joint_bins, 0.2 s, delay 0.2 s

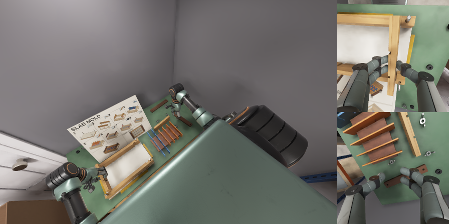R joints 11 27 86 29 -104 16, 448 -400 989, -11 4 -99, 95 -31 -11, 31, tips 0 -25 145, 12 23 146, -12 24 146. L joints -1 -3 103 6 -102 -88, 412 189 967, 0 -15 -99, -2 99 -15, 9, tips 0 13 145, 12 -13 146, -12 -13 146. Torso joints 934. Base. Camera 110 -48 1687, 46 -38 -80, -63 -77 0

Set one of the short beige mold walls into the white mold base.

128 128 127 128 128 128 63 128 128 128 128 128 128 128 128 128 129 128 127 128 128 128 0 128 128 128 128 128 128 128 128 128 128 128 128 128
